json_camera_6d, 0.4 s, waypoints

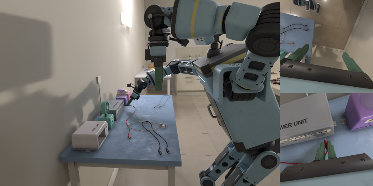R -97 93 1572, -54 80 27, 13 -24 96, 10. L 67 -36 642, 4 97 24, -14 25 -96, 110. Base. Camera 519, -4 -97 -24
{"right": {"position": [-0.097, 0.093, 1.572], "rotation": [-0.830, -0.557, -0.025, 0.131, -0.237, 0.963], "gripper": 0.010}, "left": {"position": [0.067, -0.036, 0.642], "rotation": [0.990, -0.007, -0.141, -0.135, 0.245, -0.960], "gripper": 0.110}, "base": [0.000, 0.000, 0.000]}

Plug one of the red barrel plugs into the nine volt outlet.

{"right": {"position": [-0.101, 0.093, 1.573], "rotation": [-0.836, -0.548, -0.024, 0.129, -0.240, 0.962], "gripper": 0.000}, "left": {"position": [0.067, -0.036, 0.642], "rotation": [0.990, -0.007, -0.141, -0.135, 0.245, -0.960], "gripper": 0.110}, "base": [0.000, 0.000, 0.000]}
